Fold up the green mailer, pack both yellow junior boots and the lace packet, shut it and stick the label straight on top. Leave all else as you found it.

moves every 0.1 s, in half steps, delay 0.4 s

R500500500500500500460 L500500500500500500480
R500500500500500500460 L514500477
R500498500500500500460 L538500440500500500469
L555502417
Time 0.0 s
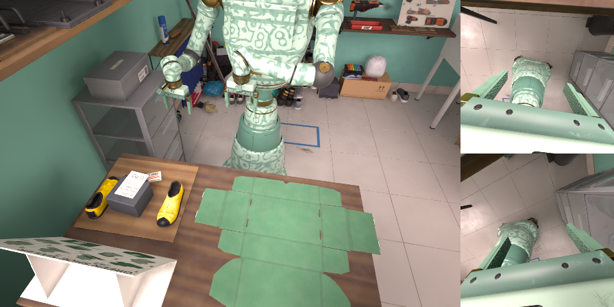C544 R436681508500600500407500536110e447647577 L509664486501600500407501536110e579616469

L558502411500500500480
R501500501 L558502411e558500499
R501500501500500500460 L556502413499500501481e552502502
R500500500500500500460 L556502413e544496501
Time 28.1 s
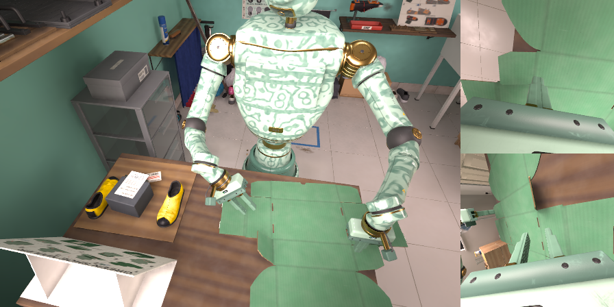C544 R514687370563572471426567506031e463665455 L597699347500600500402500518000e635639408

R521524460
R530532471
R537538478
R533532486
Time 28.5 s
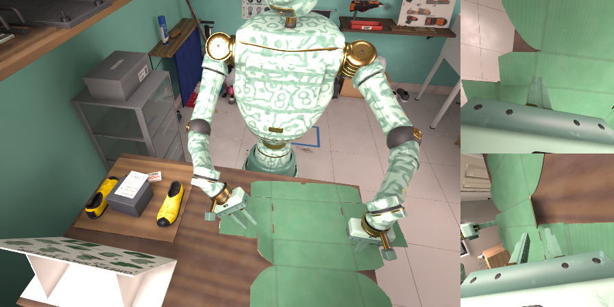C544 R515691360563572471426567506031e469661447 L596699347500600500402500518000e635639408

R523520493499500501469
R511510498
R506502500
hold
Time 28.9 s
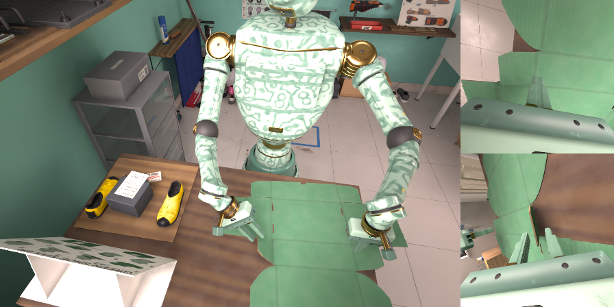C544 R522699354563572471426567506031e476658442 L597699347500600500402500518000e635640408

hold
hold
hold
hold
R487502506
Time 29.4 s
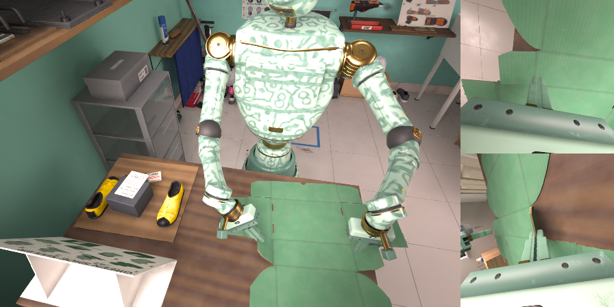C544 R523700354564571471427568506002e478658442 L596699347500600500402500518000e635640408

R471502510501502501500
R455502516501504501500
R446502518500506503500
R442502522500508503500
R439502522501506501500 L501502501
R441502520501506501500 L500514500501500507500
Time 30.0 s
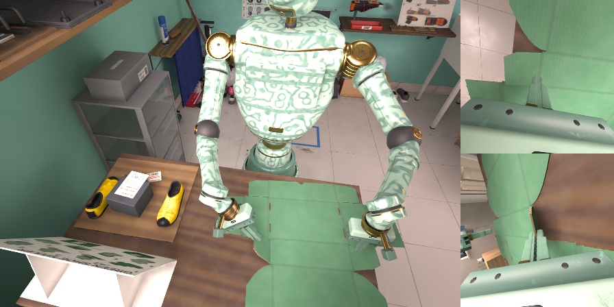C544 R518700356564571470427568507002e474660444 L597699347500600500402500518000e635640408

R446502518501506504500 L500526497502500514500
R458502516501504501500 L500532500502500514500
R468502512501504501500 L499530501501500513500
R480502507 L499518501499500508500
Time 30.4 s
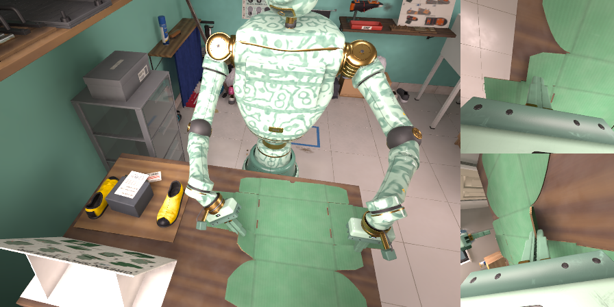C544 R504700361561571465428568511002e466663451 L597701347496600501402496518000e635640409

L500506500500500503500
hold
hold
L494514500501500507500
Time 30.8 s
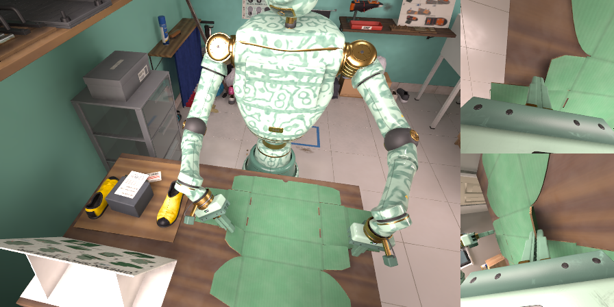C544 R498700363561571464428568513002e462664455 L596706347488599502402488518000e635643410

L487526498502500511500
L484518500503500516500
L481502503503500519500
L484488503501500526500
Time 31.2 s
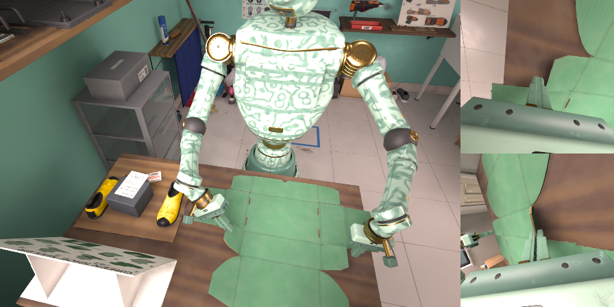C544 R498700363561571464428568513002e462664455 L596708347486599502403486518000e634643410

R501502501501498504500 L486478502501500534500
R508498501505498517500 L480472504499498547500
R514494501507498532500e510490481 L473470505497494554500
R521492500507498544500e519486470 L466470506494492545500
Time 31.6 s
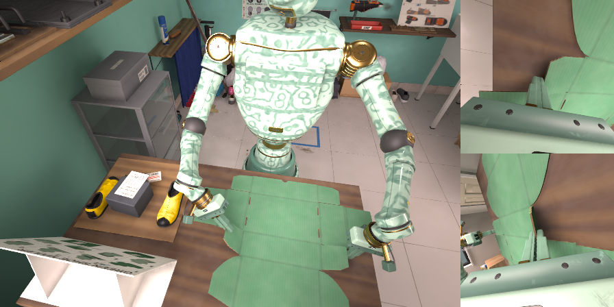C544 R498700363561571464428568513002e462664455 L592709347472596505406471517000e633645411

R527492497510498550532 L460470506491490529500
R541490495513498545500 L458474507487490503500
R554488492513496536500 L454480508484490482500
R555484489508498525500 L448484511485494465500
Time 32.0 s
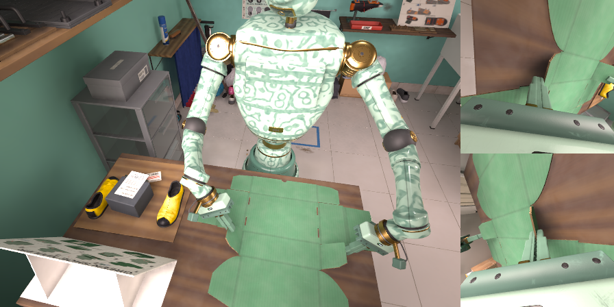C544 R501697362539586468413546516002e463662451 L586702348438579500422439514000e639649416

R550490493503500516500 L445488514489498454500
R550506493502498511500 L441500512492500448500
R552520492502498511500 L444516509493500447500
R547532493502500514500 L453530507493500453500
